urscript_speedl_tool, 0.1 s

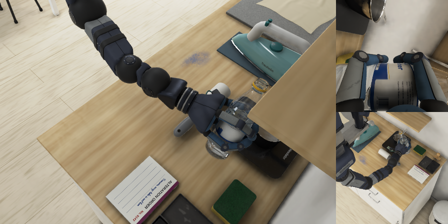R 215 528 289, 86 10 -50, -10 -92 -37, 19, tips 0 -22 140, 17 -2 139, -1 13 139, -12 -1 138. Base. Camera 1597, 5 83 55, 100 -5 0

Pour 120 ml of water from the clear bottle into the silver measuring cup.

speedl(in_tool([-0.030, -0.010, 0.086, 0.17, -0.04, -0.59]), a=5)
rq_move(247)
set_thumb([0.000, 0.000, 0.000])
set_index([0.000, 0.000, 0.000])
set_middle([0.000, 0.000, 0.000])
set_ring([0.000, 0.000, 0.000])
set_base([0.000, 0.000, 0.00])
